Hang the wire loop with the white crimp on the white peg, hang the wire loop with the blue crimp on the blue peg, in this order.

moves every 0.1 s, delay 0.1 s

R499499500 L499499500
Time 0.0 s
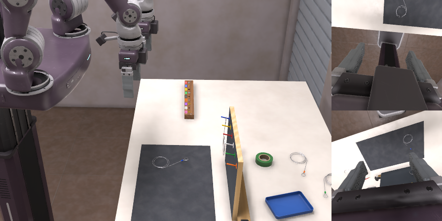C533 R476662539501600500514500599094e431553531 L483664591500600500485500401094e441553610

R500500501501502498500 L500499505500498500500
R501501501501504494500 L502499512500495500500
R502502502502507490500 L504500521500491500500
R504503503503509488500 L506500529500488500500
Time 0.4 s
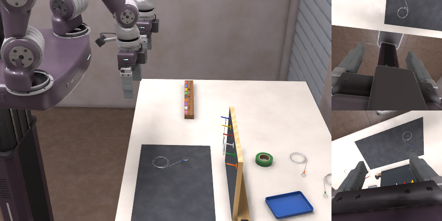C533 R477663539507600501518498598094e430553531 L484664595500600500490500400094e441553611

R507505504504513489500 L507499533500486500500
R509507504504516492500 L508499533501487499500
R511509505505518494500 L507499527501489499500
R512511506506517493500 L505500519501492500500
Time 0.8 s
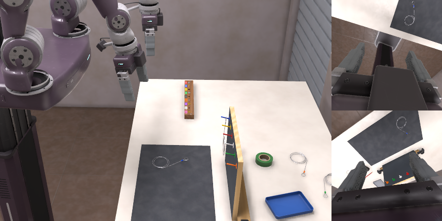C533 R480666540521598504537489592094e429553531 L487664608500600499509499400094e442553616

R514512507506514490500 L502500511501495500500
R516513508507510486500 L500499504
R517515509507507483500
R518516510507505482500
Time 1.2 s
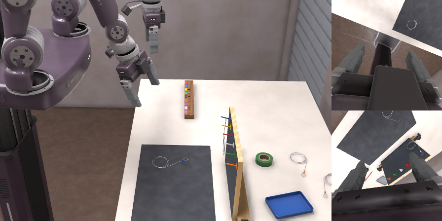C533 R487672544537593507551473582094e434556533 L488664612500600500515500401094e443553617

R518516510508506483500
R517515510510509486500
R515514509511512490500
R513512507511514493500
